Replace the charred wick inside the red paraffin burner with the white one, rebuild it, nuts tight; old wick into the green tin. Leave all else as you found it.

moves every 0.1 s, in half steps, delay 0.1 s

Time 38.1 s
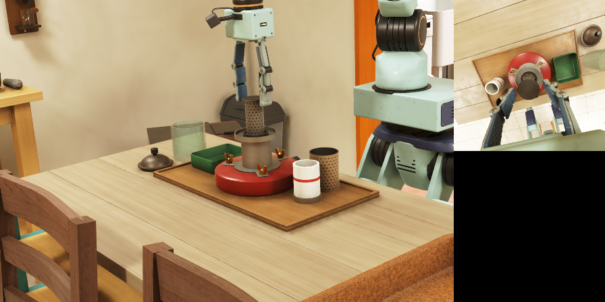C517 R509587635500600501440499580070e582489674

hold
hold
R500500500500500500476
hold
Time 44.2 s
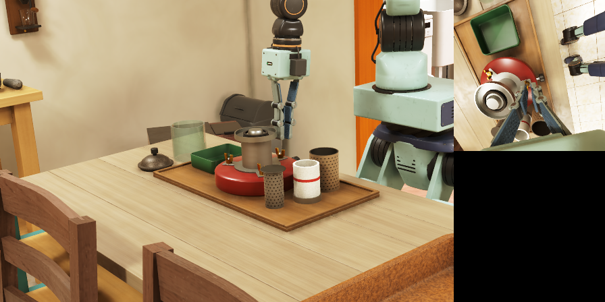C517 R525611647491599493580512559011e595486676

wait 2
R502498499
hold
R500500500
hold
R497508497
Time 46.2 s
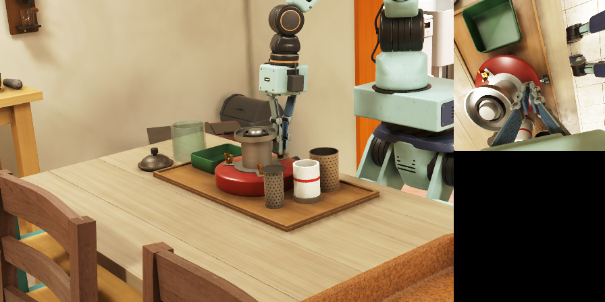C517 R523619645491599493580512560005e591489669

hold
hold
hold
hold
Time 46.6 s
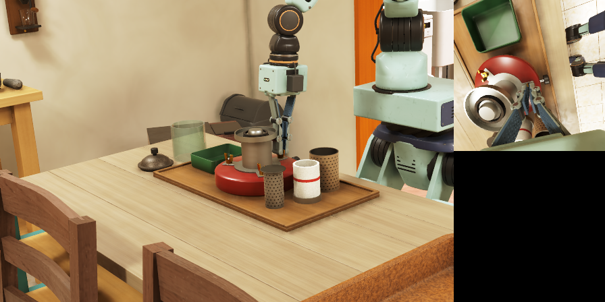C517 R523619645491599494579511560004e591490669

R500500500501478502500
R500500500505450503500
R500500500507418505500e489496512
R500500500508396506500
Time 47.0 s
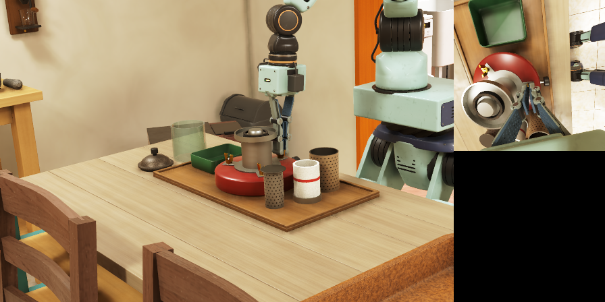C517 R523619645493600494568509573004e589490670

R499500498510388505500
R499500498510386505500
R499500498507386505500
R499500498505384506500
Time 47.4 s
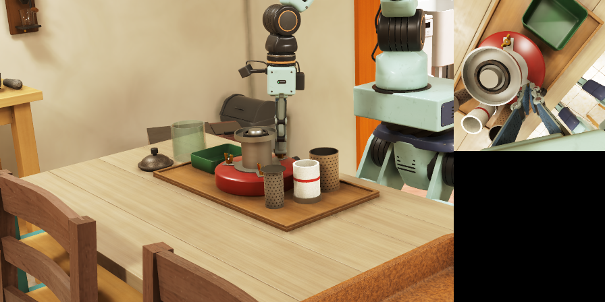C517 R523619645494600497493503600003e585489673

R499500498504384505500
R500500497504386507500
R500500497504386507500
R500500497505384506500
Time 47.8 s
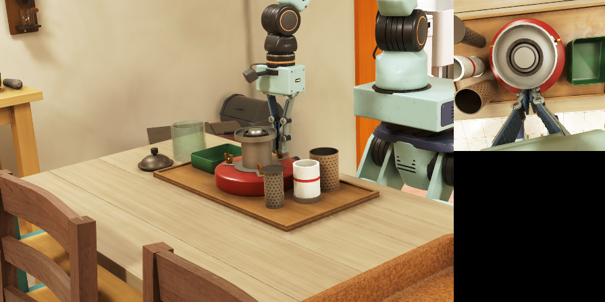C517 R523619645494600496420498560003e581488679

R500500497505386506500
R500500497506386508500
R500500497506386508500
R502500496506386508500e491500511
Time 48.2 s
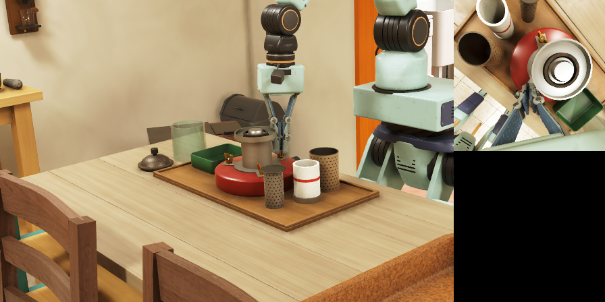C517 R523619645494600495403493477003e578487684

R502500496506386508500
R502500496506386508500
R503498497505384506500
R503498497505386506500
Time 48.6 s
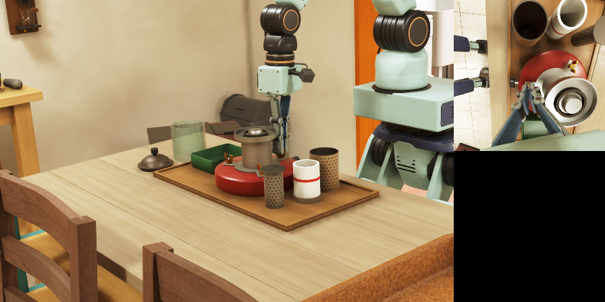C517 R522619645495600496455494411003e575487687

R503498497504384507500
R503500497504390507500
R502500499504408505500
R502500499503436503510e484502521
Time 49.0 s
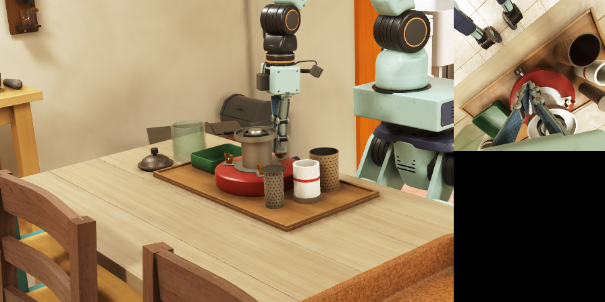C517 R522619645494600496538498407003e572487691

R502500499501466502505
R502500499500488500500
R502500499
R501498502
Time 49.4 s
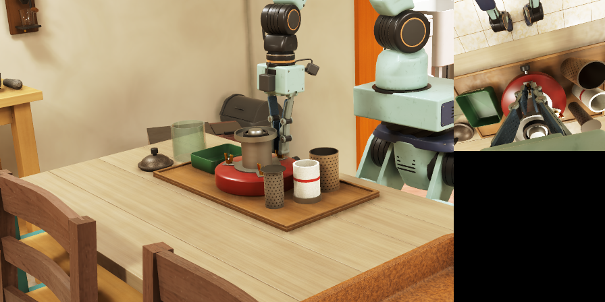C517 R523619644495600496564500423011e569488694

R501488502e503496513
R501478502497510500500e507494520
R503482503494550500500e518490511
R507492505492592497500
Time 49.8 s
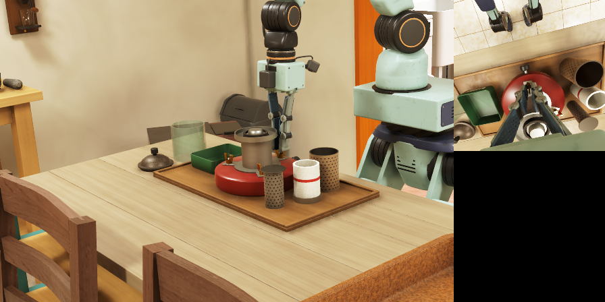C517 R523616644494600495562500422011e570487696

R505498503490612495500
R503500503490616495500
R501500502490616495500
R500500500491614492500
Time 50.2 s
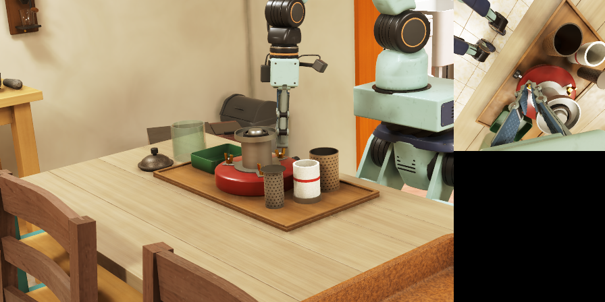C517 R524615645492599493489492401011e575485694

R500500500491614492500
R500500500492614491500
R500500500492616491500
R500500500491616492500
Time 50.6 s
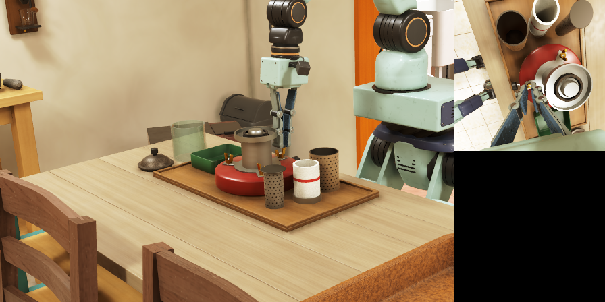C517 R524615645491599493417489445011e578485691

R500500500491616492500
R500500500491616492500
R500502500491614492500
R500502500491616492500
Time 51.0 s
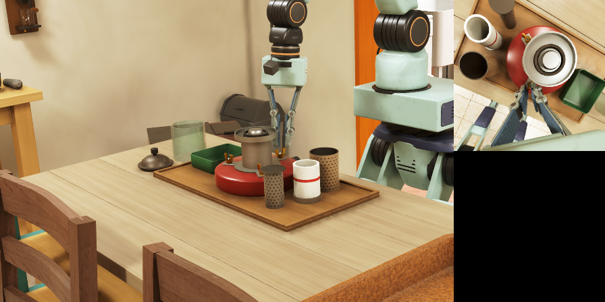C517 R524615645491599494404493529011e581485688

R500500500491616492500
R500500500491614492500
R500500500491616492500
R500500500491616492500
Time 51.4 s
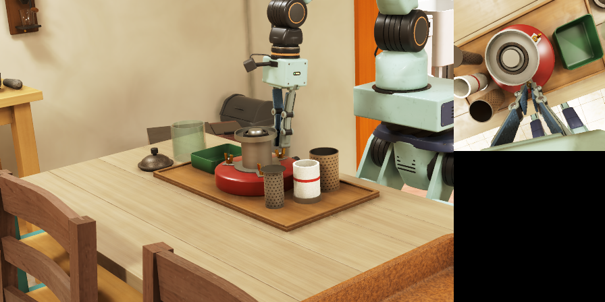C517 R524615645491599494461502592011e583485685

R500500500489616491500
R500500500489616491500e516504479
R500500500491616492500
R502500499492616491500
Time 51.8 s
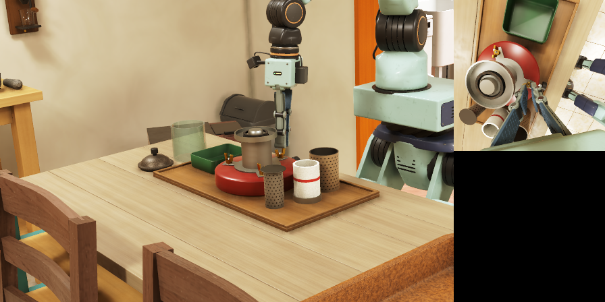C517 R524615645492599494546509588011e586486681

R500500500492614491500
R497500500491614492500
R500500500491614492500
R501502502491616492500
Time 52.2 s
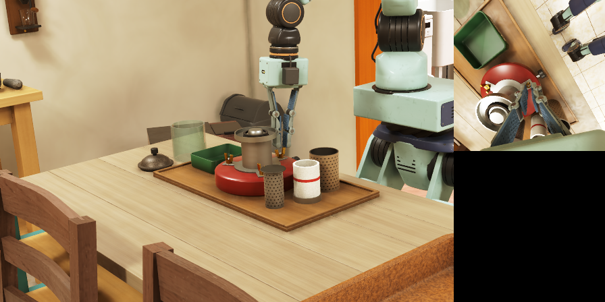C517 R524615645492600494597509521011e589487676

R499502498495616491500e520514462
R496500495497612490500
R494500492496590493500
R495502497498566494500
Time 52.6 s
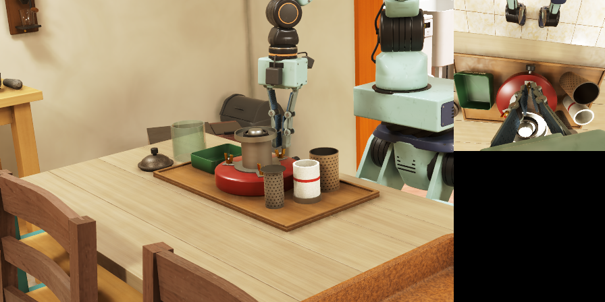C517 R523615645494600495580502439011e593489669

R497508500499536496500
R500516500
R500518500500498500500
R500514500501492502489
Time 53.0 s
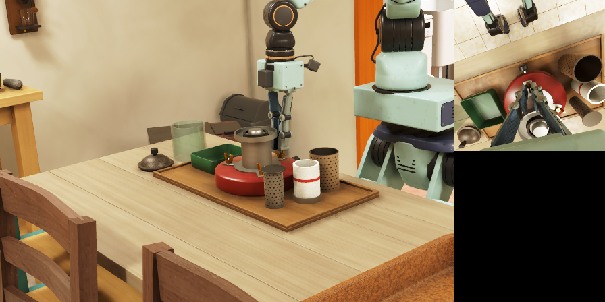C517 R523617644495600495557499418011e593492665

hold
R500502500
hold
hold
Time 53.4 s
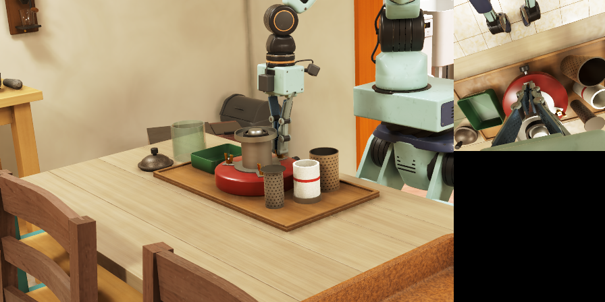C517 R523619645494600496559500419004e592492664

hold
hold
hold
R502500499500470500500
R502500499501438502500
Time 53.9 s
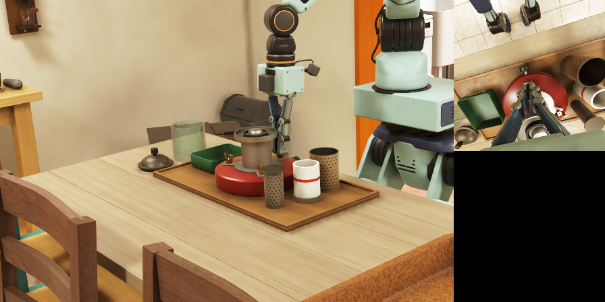C517 R523619645494600496561500421003e592492664

R502500499504414505500
R502500499505396506500
R502500499507390505500
R502500499507388505500
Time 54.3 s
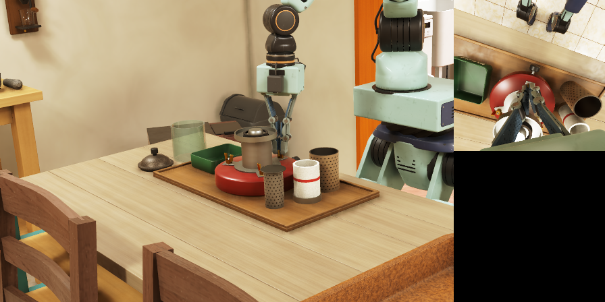C517 R523619645495600495597504477003e589490669

R502500499507388505500
R502500499505388506500
R502500499506390508500
R502500499506390508500
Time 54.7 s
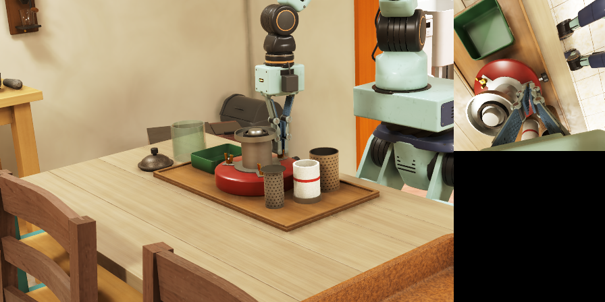C517 R523619645495600496582506557003e584489674

R502500499505388506500
R502498499505388506500
R502498499505388506500
R502498499504390507500
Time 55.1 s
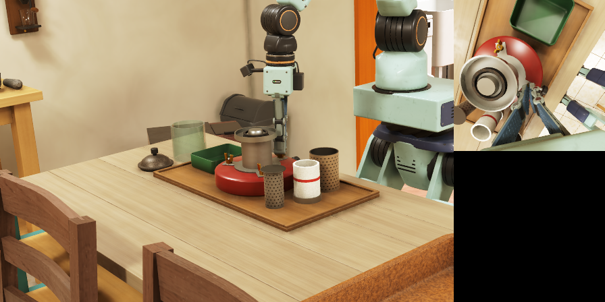C517 R523619645495600497512503599003e581488678

R500498500502390506500
R499498498505388506500
R500498497505388506500
R500498497505390506500
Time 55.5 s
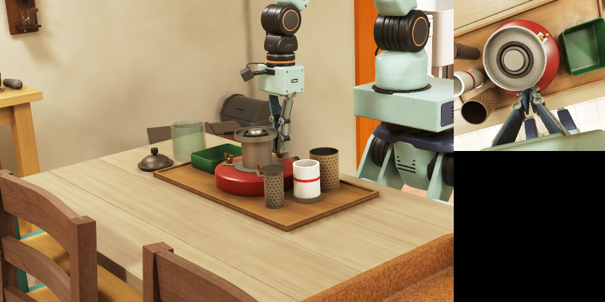C517 R523619645494600497434499575003e578487683

R500498497505390506500
R500498497505388506500
R500498497505388506500
R500498497505388506500
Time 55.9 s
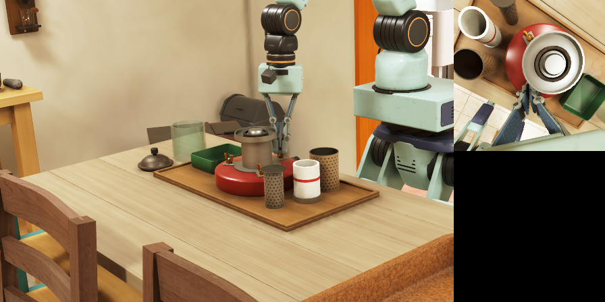C517 R523619645494600495400494502003e575487687

R500498497506390508500
R500498497506390508500
R502498499506388508500e492500512
R502498499505390506500
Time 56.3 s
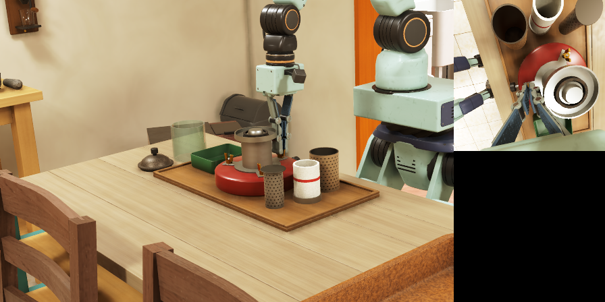C517 R523619645495600496432493427003e572487691

R502498499504390507500
R502498499504390507500
R502498499504390507500
R502498499505394506500
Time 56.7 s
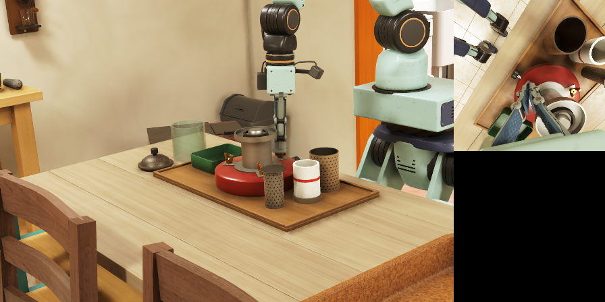C517 R523619645495600496509496400003e569488694

R502498499504412505500
R502498499501436504510
R502498499500466503505
hold
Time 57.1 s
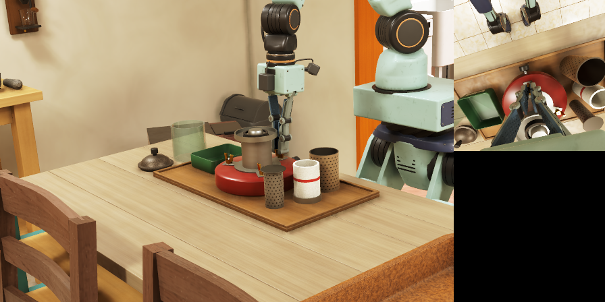C517 R523619644495600496563500422013e566489698

hold
R500498503
R500488503
R501478502499508498500
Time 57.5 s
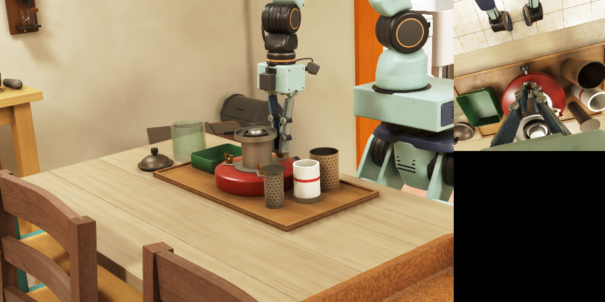C517 R523618644494600496564500423011e566489698

R504482502494548500500
R505492503492592499500
R505498503489612496500
R503500503489616493500
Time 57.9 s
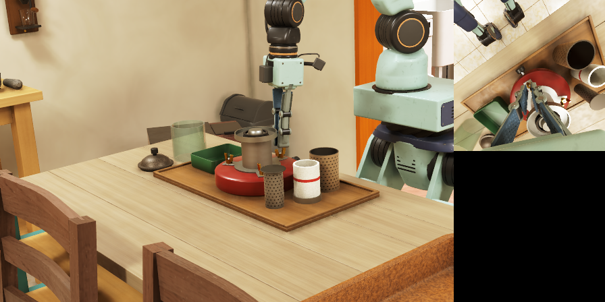C517 R524615645492600494523496403011e571486698

R500500500491616492500
R502500499491616492500
R500500500491616492500
R500500500491616492500
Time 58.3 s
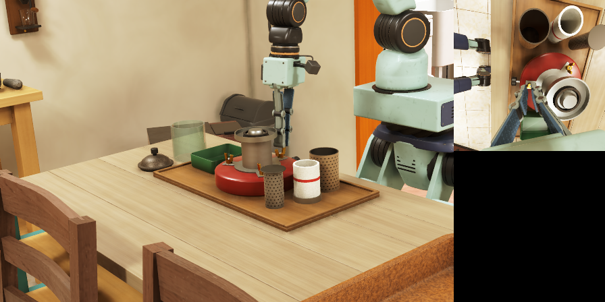C517 R524615645491599493439489421011e576485695

R500502500492614491500
R500502500492614491500
R500500500491614492500
R500500500491614492500
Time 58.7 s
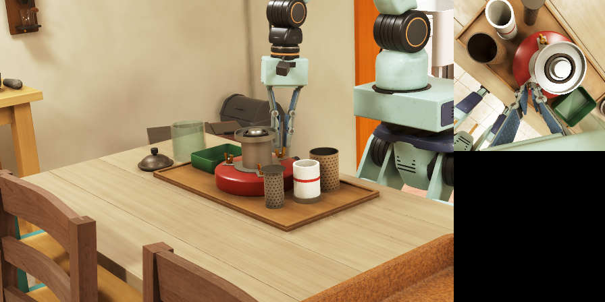C517 R524615645491599494400491496011e578485691

R501500502491616492500
R500500500491616492500
R500500500491616492500
R500500500491616492500
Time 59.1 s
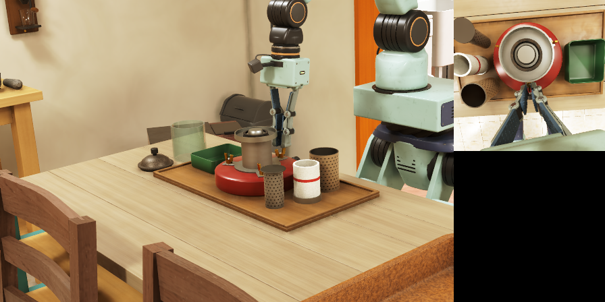C517 R524615645491599494434498575011e581485688

R500500500491614492500
R500500500491614492500
R500500500489616491500
R500500500491616492500
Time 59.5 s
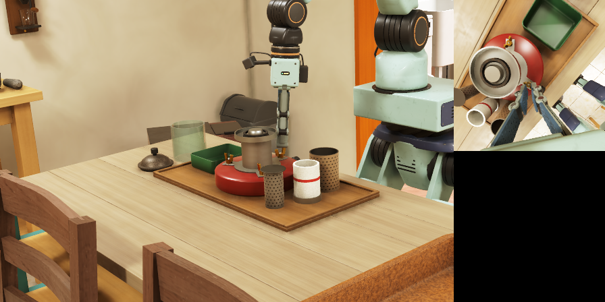C517 R524615645491599494514507599011e583485685

R500500500491616492500
R500500500491614492500
R500500500491614492500e515504477
R500500500491616492500
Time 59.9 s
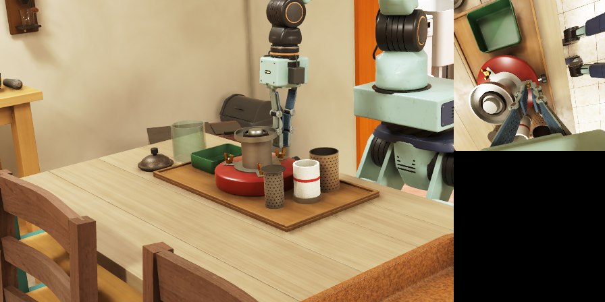C517 R524615645492599494585510551011e585485682

R500500500491614492500
R500502500492616491500
R497502497492616491500
R495500494494612490500
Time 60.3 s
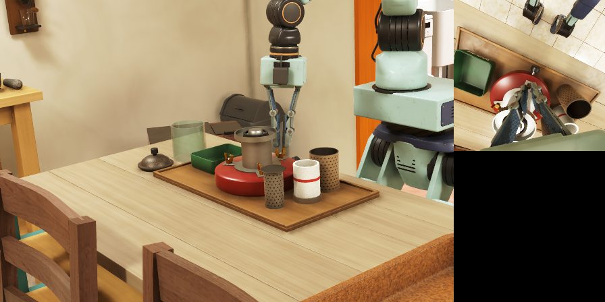C517 R524615645493600494594505467011e589486677

R495500497497592490500
R495502497499566493500
R497508497500536497500
R500516500
